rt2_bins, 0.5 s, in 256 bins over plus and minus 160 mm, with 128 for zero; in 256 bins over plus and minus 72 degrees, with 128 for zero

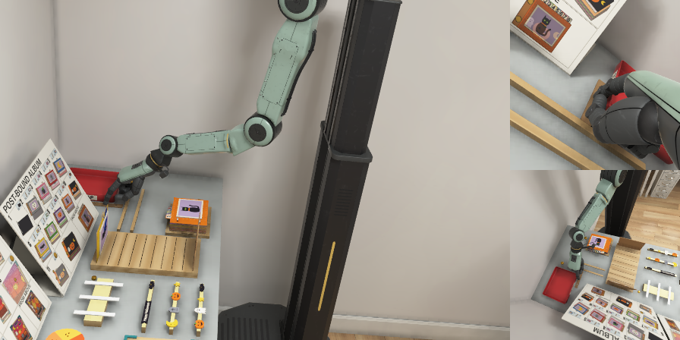R 553 -130 10, 6 0 -100, 100 -1 6, 0, tips 42 93 113, 37 132 145, 7 48 77, -13 45 71. Base. Camera 316 1598 1071, -9 -88 -46, -99 4 12

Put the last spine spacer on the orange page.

0 147 138 163 128 128 128 255 128 128 128 129 129 128 128 128 128 128 128 128 128 128 128
